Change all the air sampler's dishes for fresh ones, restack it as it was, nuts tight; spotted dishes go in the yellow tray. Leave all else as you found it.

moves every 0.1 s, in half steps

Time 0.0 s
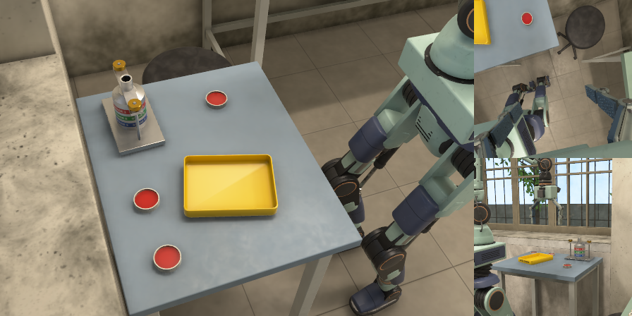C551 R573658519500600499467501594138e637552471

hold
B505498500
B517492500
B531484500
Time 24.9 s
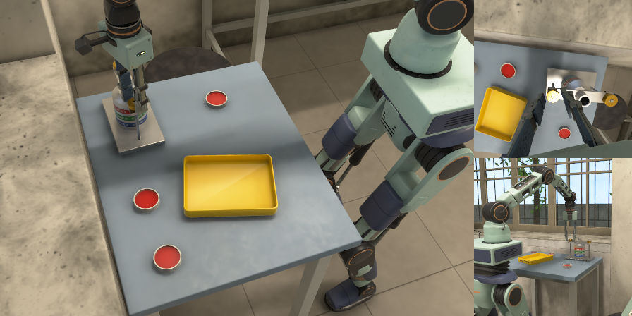C551 R459695446500600500432500573039e537594472

R500500500500606500500
R500500500500606500500
R500500500500604500500
R500500500498604501500
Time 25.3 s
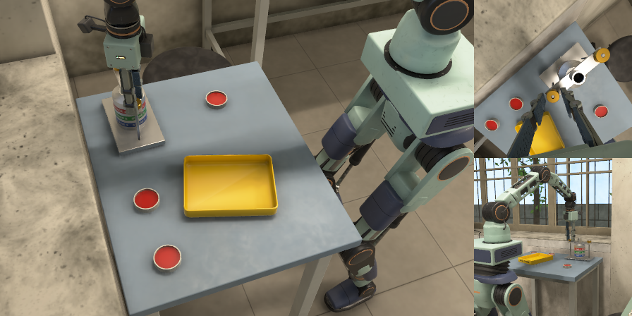C551 R459695446500600500515500599039e538593466

R500500500498604501500
R500500500500606500500e503498479
R500500500500606500500
R502502499500606500500
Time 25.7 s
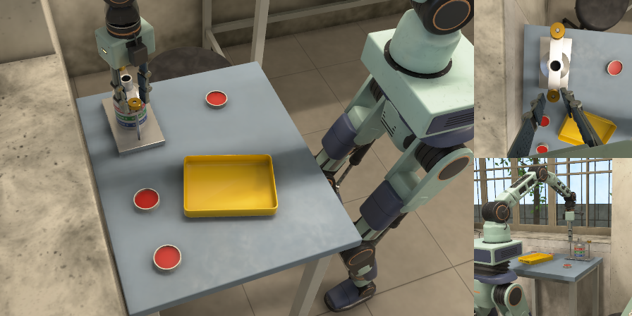C551 R459695446500600500581500558039e539592461

R500500500500606500500
R500500500500606500500
R500500500500604500500
R500500500500604500500
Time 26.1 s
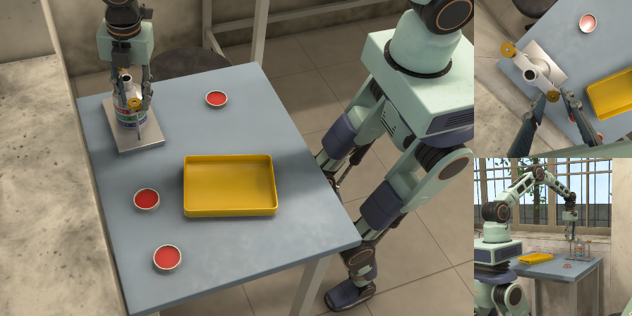C551 R459695446500600500598500482039e540592455

R500502500500604500500
R500502500500598500500
R500500500500562500500
R500498500498522501500
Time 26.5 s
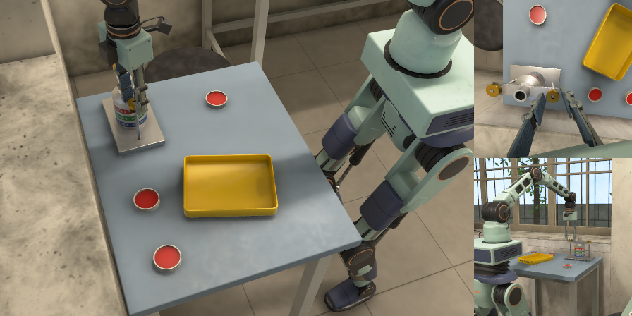C551 R459695446500600500567500425039e540593450

hold
hold
R502502499502474499481
R500502500502446499500
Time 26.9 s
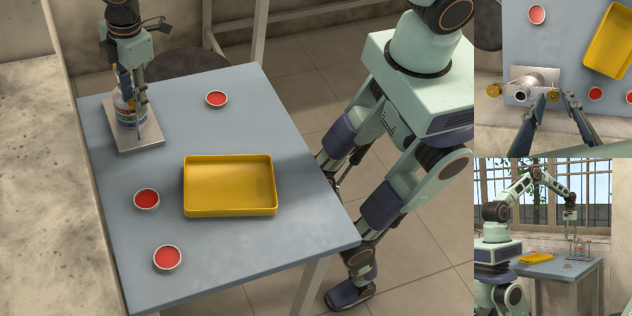C551 R459695446500600500571500430038e540593451

R500500500500422500500e496496525
R500498500500404500500
R500498500500396500500
R500498500500394500500
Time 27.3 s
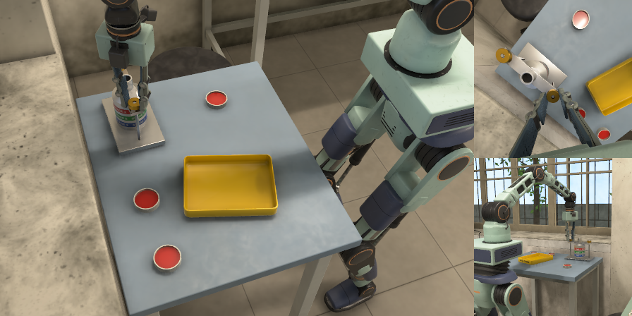C551 R459695446500600500599500490028e539592456

R500498500500394500500
R500498500500396500500
R500498500500394500500
R500498500500394500500
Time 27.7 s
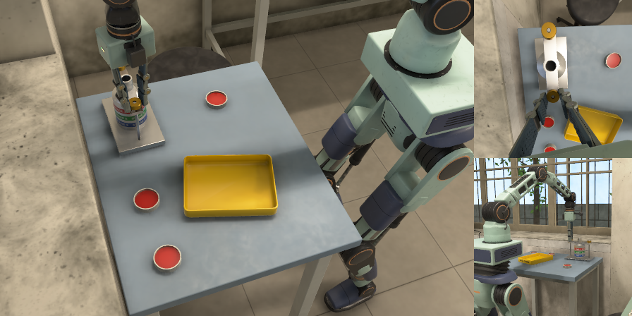C551 R459695446500600500576500565028e539592461

R500498500500396500500
R500498500500394500500
R500498500500394500500e495504531
R500498500500394500500
